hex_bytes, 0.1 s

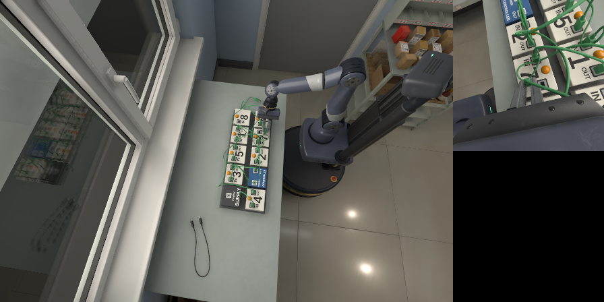R 204 1082 567, -8 81 -58, -99 1 14, 12. Base. Camera 1935, -1 93 38, 100 1 0

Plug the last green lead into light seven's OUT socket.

7F184C7F2800800800FF3800800800
